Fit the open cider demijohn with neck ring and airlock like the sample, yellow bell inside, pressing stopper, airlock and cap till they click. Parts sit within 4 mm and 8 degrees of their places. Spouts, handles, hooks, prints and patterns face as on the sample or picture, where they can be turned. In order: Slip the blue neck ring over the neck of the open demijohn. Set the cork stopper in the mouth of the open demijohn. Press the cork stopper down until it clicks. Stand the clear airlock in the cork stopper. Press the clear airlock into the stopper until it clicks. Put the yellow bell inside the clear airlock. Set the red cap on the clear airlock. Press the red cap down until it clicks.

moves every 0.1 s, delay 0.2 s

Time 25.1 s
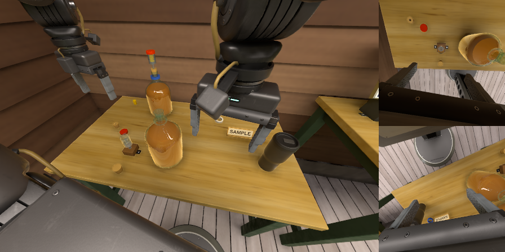C544 R522553294500600500407500536110e580474263 L429555344500600500593500464110e394480290

hold
B502500505
B507500516
B514500533
L499501501 B520501548
B524501558
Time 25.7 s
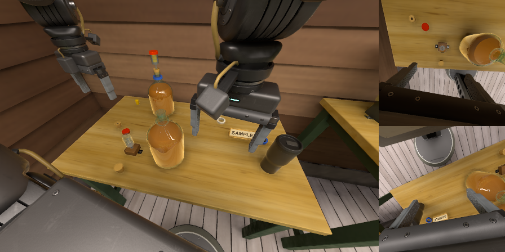C544 R522553294500600500407500536110e580474262 L429555344500600500593500464110e395480292

L498501501 B527502564
B528502568
R499500499 B528502567
B525502560
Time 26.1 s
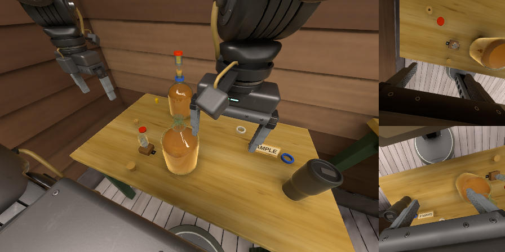C544 R522554294500600500407500536110e580474259 L428555344500600500593500464110e395480292

B522501551
R500499499 B517501539
R501499499 B510501524
B504500510
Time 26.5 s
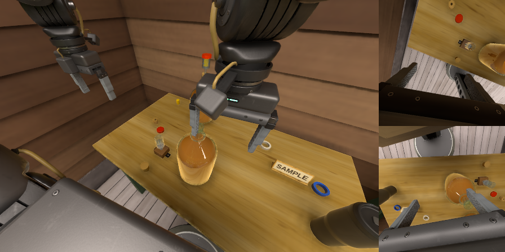C544 R522554294500600500407500536110e580474260 L428556344500600500593500464110e395480290

R501499497 L502499498
L502499499
R501500500
hold
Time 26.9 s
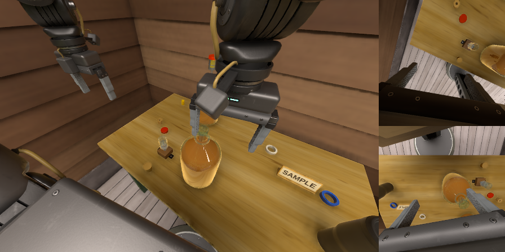C544 R522553294500600500407500536110e580474263 L429555344500600500593500464110e394481290

hold
hold
hold
hold
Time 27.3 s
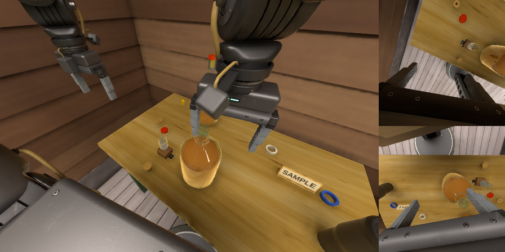C544 R522553294500600500407500536110e580474263 L429555344500600500593500464110e394480290

hold
R501500500500500500467
R506500500500502500500
R515500499500505500500
R529501499500510500500
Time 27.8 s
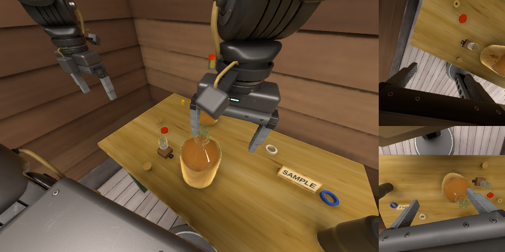C544 R522553294500600500407500536110e580474263 L429555344500600500593500464110e394480290

R542501498500514500500
R553503498500517500500
R558504498500519500500
R558507498500520500500
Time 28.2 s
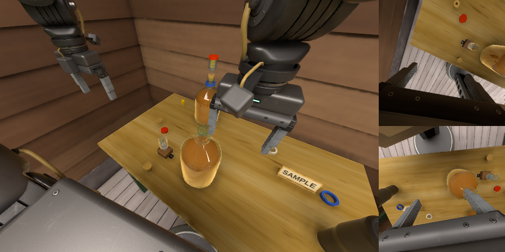C544 R532554294500600500412500547094e589475261 L429555344500600500593500464110e394480290

R557509497500520500500
R557511497500519499500e540511481
R557513498500520499500e537512480
R557516498500520499500e535513480
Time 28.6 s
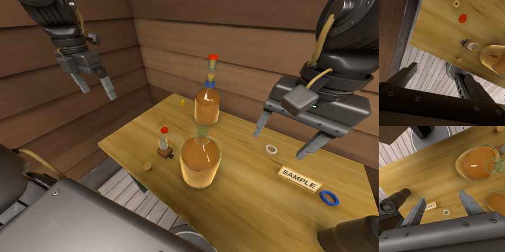C544 R555556293499600500428499569077e608479255 L429555344500600500593500464110e394480290

R557518498500520500500e530511477
R556520498500520500500e528512478
R554521498500520500500e528516482
R553524498500520499500e529521486
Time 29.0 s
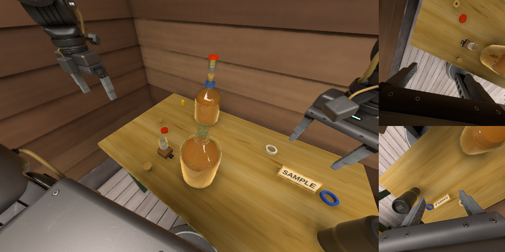C544 R578563293500600500450500586077e623485247 L429555344500600500593500464110e394480290

R553526499500519499500e528523488
R551529499500519499500e526525489
R550531498500520500500e525526489
R548533498500520500500
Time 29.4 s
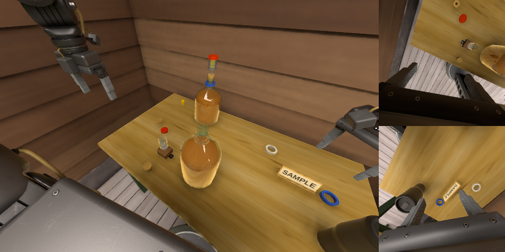C544 R600572292500600500475500597077e634492240 L429555344500600500593500464110e394480290

R546535499500520499500
R544539499500520499500
R541542499500520499500
R538545500501520499500
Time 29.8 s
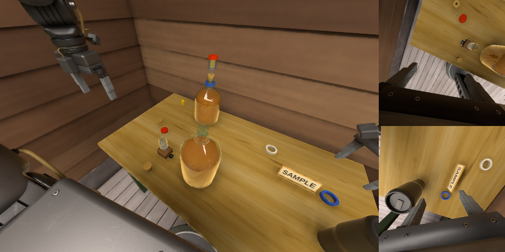C544 R619585292499600500503500600077e644503236 L429555344500600500593500464110e394480290

R534547500501520499500
R529550500501520500500
R524552500500519500500
R518551500500518500500
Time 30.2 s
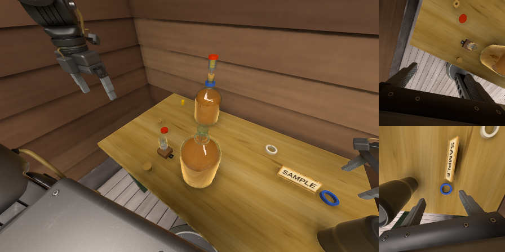C544 R635603291500600500530500595077e651516235 L429555344500600500593500464110e394480290

R512546500500516499500
R507535500501513499500e506528504
R503523501501508499500e506525500
R501510500501504500500
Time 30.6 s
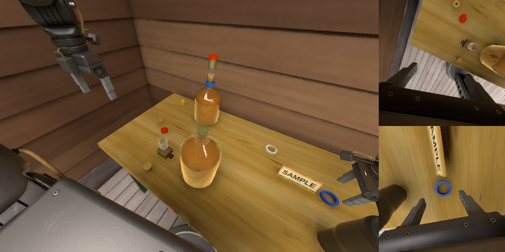C544 R643623291500600499553501585077e655529237 L429555344500600500593500464110e394480290

R500503500
hold
hold
hold
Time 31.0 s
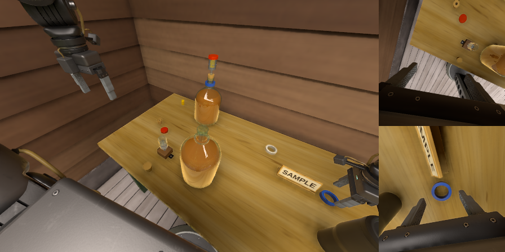C544 R644630291500600500560500580077e657535237 L429555344500600500593500464110e394480290

R500505500
R499510500
R499518500
R500522500
R500520499
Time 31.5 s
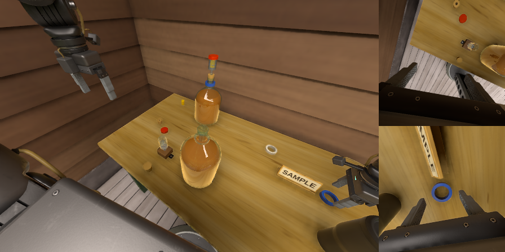C544 R643631291500600500560500580077e657536237 L429555344500600500593500464110e394480290

R500514500
R500507500
hold
hold
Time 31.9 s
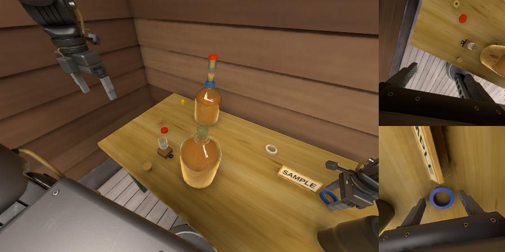C544 R643639291500600500560500580077e657540239 L429555344500600500593500464110e394480290

hold
R500499500500499500460
R500499500500499500460
R500500500500500500460
hold
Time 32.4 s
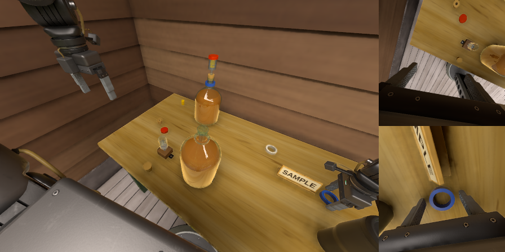C544 R643640291500600500559500581077e657541239 L429555344500600500593500464110e394480290

R500500500500500500460
R500500500500500500490
R500496500500500500490
R499491500500500500490
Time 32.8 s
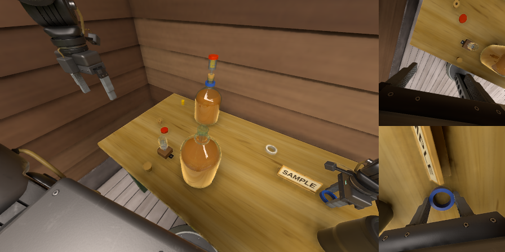C544 R643640291500600500559500581052e657541239 L429555344500600500593500464110e394480290

R497480501
R495467501
R490455502
R483449503
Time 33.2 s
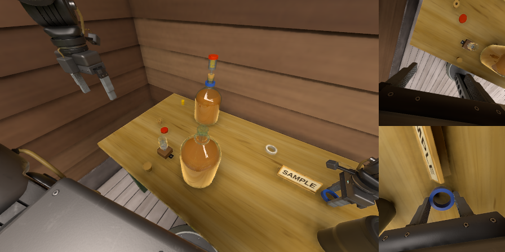C544 R643636291500600500559500581052e657539238 L429555344500600500593500464110e394480290

R476449505
R471452507e487465509
R466455508e484461512
R462457508e479458514
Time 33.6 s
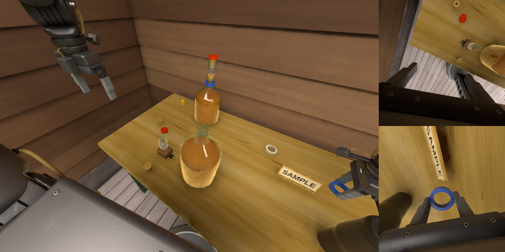C544 R637617292500600501559499581052e655530237 L429555344500600500593500464110e394480290

R458460508e478462515
R456463509e477467517
R455466510e477473518
R453469511e473470518
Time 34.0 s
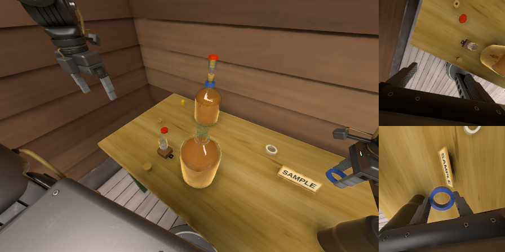C544 R622600295501600500559500581052e648514242 L429555344500600500593500464110e394480290

R451471511e468467518
R450472511e467469519
R449475511e468476520
R449478511e468481521
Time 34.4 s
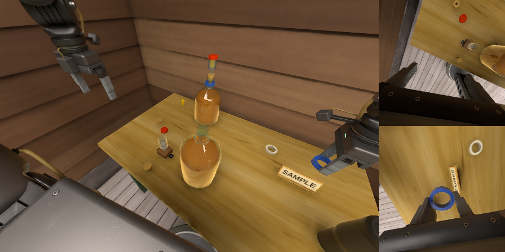C544 R603587299500600500559500581052e637501249 L429555344500600500593500464110e394480290

R448479511e466483522
R447480512e464484522
R446483512e462486522
R446485512
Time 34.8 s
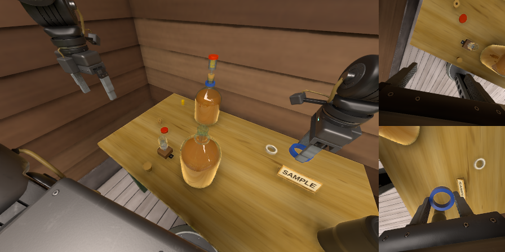C544 R583577304500600500559500581052e623492258 L429555344500600500593500464110e394480290

R445486512
R445487512
R445489512
R445491512
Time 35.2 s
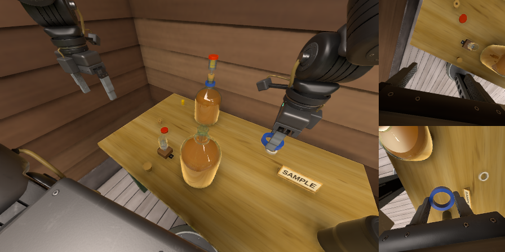C544 R561571309500600500559500581052e607487267 L429555344500600500593500464110e394480290

R444493512
R444495512
R446497512e450499511
R450498511
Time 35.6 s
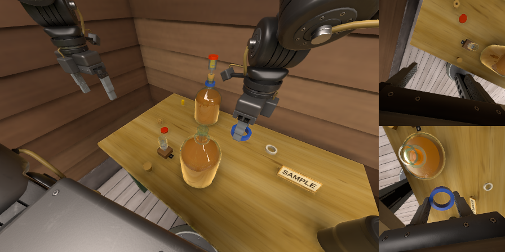C544 R538567313500600500559500581052e588485274 L429555344500600500593500464110e394480290

R460499509
R473499506
R486499503
hold
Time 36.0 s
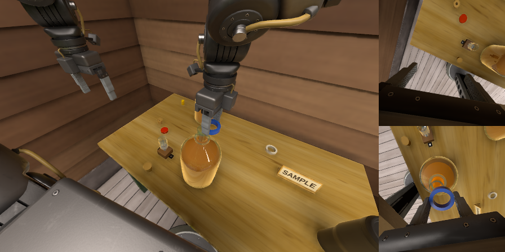C544 R519566317500600500559500581052e569486278 L429556344500600500593500464110e394480290

R500500500
hold
hold
R501503500504500504500
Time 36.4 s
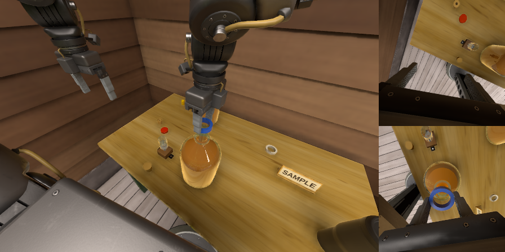C544 R515566318500600500559500581052e565486278 L429555344500600500593500464110e394480290

R502507500507500509500
R503508499507500510500
R503506499504500507500
R499504501502500503500
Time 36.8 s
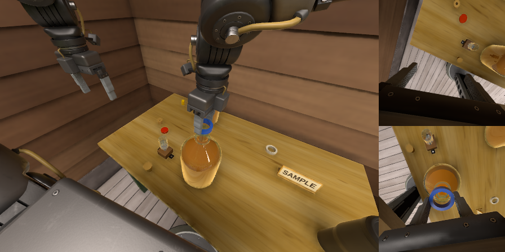C544 R515567318495600505559499581052e572487279 L429556344500600500593500464110e395480290

R495502502500500500500
R496502502498500497500
R499503501496500495500
R500506500495500493500
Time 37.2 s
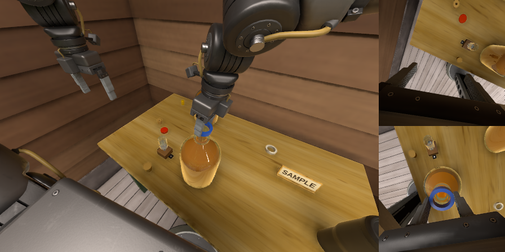C544 R515569319489599509559500580052e577489281 L429555344500600500593500464110e394480290

R501509499494500492500
R501513499496500494500
R500515500
R501517500
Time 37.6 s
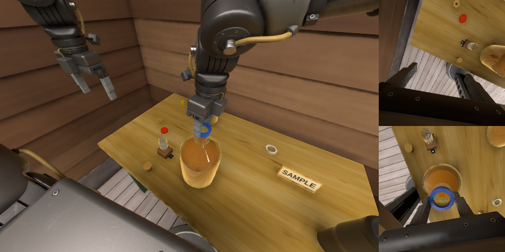C544 R514571319498600502559500581052e568490281 L429555344500600500593500464110e394480290

R502516499500500500514
R501511499
hold
hold
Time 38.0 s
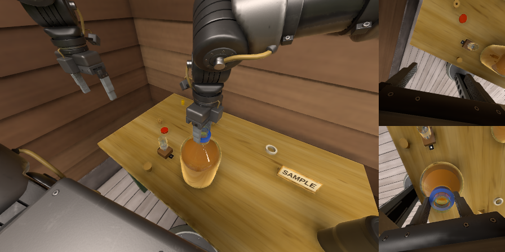C544 R515578319500600500559500581053e567493284 L429555344500600500593500464110e394480290

hold
hold
hold
hold
